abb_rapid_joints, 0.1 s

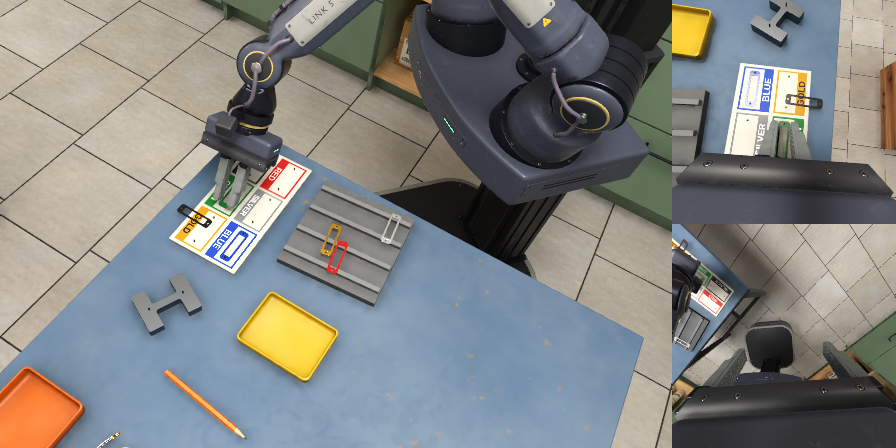R joints -16 14 3 93 -20 81 23, 421 -174 287, 0 0 -100, 0 -100 0, 110. L joints -45 70 -43 83 -12 32 77, 597 107 26, 36 35 -87, 69 -72 0, 16. Torso joints 514. Camera 701 684 811, -27 -50 -82, -94 32 11
T_ROB_R: MoveAbsJ [-16.1,13.5,2.6,92.8,-19.9,80.9,23.1], vmax, fine, tool0;
T_ROB_R: g_MoveTo 110.0;
T_ROB_L: MoveAbsJ [-44.8,69.6,-43.2,83.3,-11.6,31.7,77.4], vmax, fine, tool0;
T_ROB_L: g_MoveTo 16.2;
Set_torso [513.6];

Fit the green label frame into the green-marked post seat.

T_ROB_L: MoveAbsJ [-44.7,70.1,-43.2,83.4,-11.6,31.3,77.6], vmax, fine, tool0;
T_ROB_L: g_MoveTo 13.2;
